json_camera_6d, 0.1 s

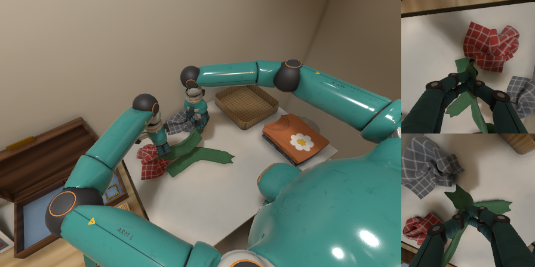R -10 -36 792, 8 61 78, 95 20 -26, 0, tips 0 -5 146, 12 6 147, -12 6 147. L -138 65 724, 8 61 79, -40 -71 59, 0, tips 0 6 146, 12 -7 147, -12 -7 147. Base. Camera 1545, -8 -61 -79
{"right": {"position": [-0.010, -0.036, 0.792], "rotation": [0.316, -0.764, 0.563, 0.945, 0.200, -0.259], "gripper": 0.000, "thumb": [0.000, -0.005, 0.146], "index": [0.012, 0.006, 0.147], "middle": [-0.012, 0.006, 0.147]}, "left": {"position": [-0.138, 0.065, 0.724], "rotation": [-0.914, 0.361, -0.186, -0.399, -0.706, 0.585], "gripper": 0.000, "thumb": [0.000, 0.006, 0.146], "index": [0.012, -0.007, 0.147], "middle": [-0.012, -0.007, 0.147]}, "base": [0.000, 0.000, 0.000]}

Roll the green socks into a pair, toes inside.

{"right": {"position": [-0.009, -0.036, 0.792], "rotation": [0.316, -0.764, 0.563, 0.945, 0.201, -0.258], "gripper": 0.000, "thumb": [0.000, 0.011, 0.138], "index": [0.012, -0.005, 0.141], "middle": [-0.012, -0.006, 0.141]}, "left": {"position": [-0.137, 0.065, 0.723], "rotation": [-0.914, 0.361, -0.187, -0.399, -0.707, 0.585], "gripper": 0.000, "thumb": [0.000, -0.009, 0.139], "index": [0.012, 0.004, 0.142], "middle": [-0.012, 0.004, 0.142]}, "base": [0.043, -0.001, -0.001]}
